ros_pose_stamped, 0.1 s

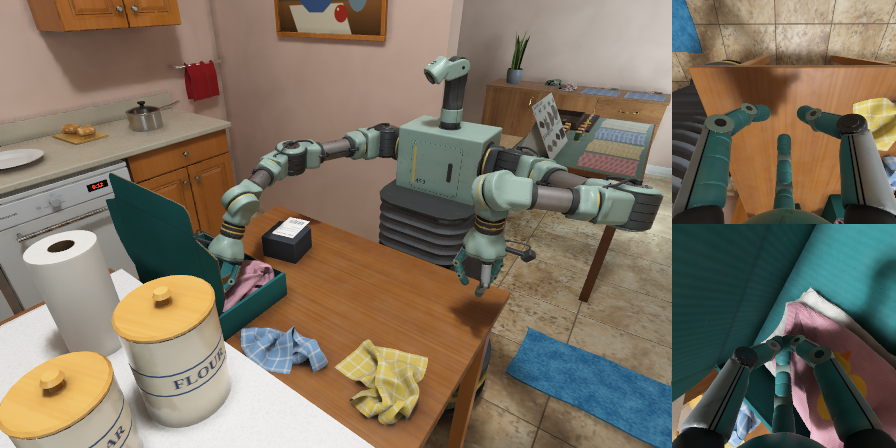R 775 -269 64, 51 0 -86, -86 0 -51, 0, tips 0 -6 149, 6 1 148, -4 1 147. L 434 279 130, 0 0 -100, 86 50 0, 36, tips 0 26 146, 23 -13 147, -23 -13 147. Base. Camera 1204 470 710, -68 -54 -50, -61 79 -1
right_pose: {position: {x: 0.7752, y: -0.2693, z: 0.0636}, orientation: {x: -0.683, y: 0.680, z: -0.187, w: 0.189}}
right_gripper: {position: 0.0000}
right_thumb: {thumb_x: 0.0000, thumb_y: -0.0065, thumb_z: 0.1493}
right_index: {index_x: 0.0057, index_y: 0.0005, index_z: 0.1483}
right_middle: {middle_x: -0.0045, middle_y: 0.0014, middle_z: 0.1469}
left_pose: {position: {x: 0.4338, y: 0.2786, z: 0.1296}, orientation: {x: -0.499, y: -0.867, z: -0.001, w: 0.002}}
left_gripper: {position: 0.0364}
left_thumb: {thumb_x: 0.0000, thumb_y: 0.0258, thumb_z: 0.1464}
left_index: {index_x: 0.0230, index_y: -0.0134, index_z: 0.1468}
left_middle: {middle_x: -0.0228, middle_y: -0.0129, middle_z: 0.1465}
base: {forward: 0.0000, left: 0.0000, turn_left: 0.000}

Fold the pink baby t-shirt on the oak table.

right_pose: {position: {x: 0.7710, y: -0.2692, z: 0.0741}, orientation: {x: -0.683, y: 0.681, z: -0.186, w: 0.189}}
right_gripper: {position: 0.0539}
right_thumb: {thumb_x: 0.0000, thumb_y: 0.0295, thumb_z: 0.1220}
right_index: {index_x: -0.0338, index_y: -0.0198, index_z: 0.1084}
right_middle: {middle_x: 0.0315, middle_y: -0.0180, middle_z: 0.1103}
left_pose: {position: {x: 0.4341, y: 0.2786, z: 0.1293}, orientation: {x: -0.499, y: -0.867, z: 0.000, w: 0.002}}
left_gripper: {position: 0.0368}
left_thumb: {thumb_x: 0.0000, thumb_y: 0.0259, thumb_z: 0.1464}
left_index: {index_x: 0.0238, index_y: -0.0139, index_z: 0.1468}
left_middle: {middle_x: -0.0230, middle_y: -0.0132, middle_z: 0.1467}
base: {forward: 0.0000, left: 0.0002, turn_left: 0.001}
